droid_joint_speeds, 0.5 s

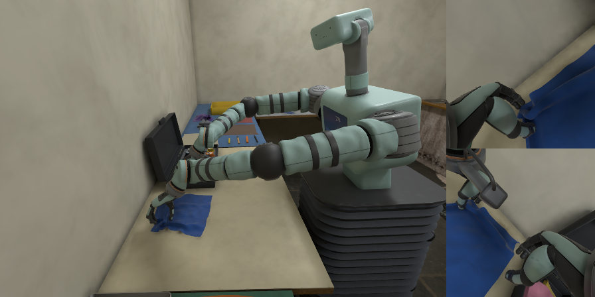R joints 92 33 -83 70 73 -70 89, 670 -54 77, 0 0 -100, 100 0 0, 33, tips 13 16 104, 17 62 105, 4 62 105. L joints 91 26 -92 46 75 -59 88, 728 120 29, 3 1 -100, -97 -24 -3, 38, tips 12 -14 104, 17 -64 106, 4 -65 105. Torso joints 186. Base. Camera 491 771 548, 2 -93 -38, -100 -1 -4

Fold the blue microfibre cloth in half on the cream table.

[0.00, 0.00, 0.00, 0.00, 0.00, 0.00, 0.00, 0.58, 0.000, 0.000, 0.000, 0.000, 0.000, 0.000, 0.000, 0.000, 0.000, -0.04, -0.06, 0.00, -0.09, -0.02, 0.05, -0.03, 0.53, 0.000, 0.000, 0.000, 0.000, 0.000, 0.000, 0.000, 0.000, 0.000, 0.000, 0.000, 0.000, 0.000]
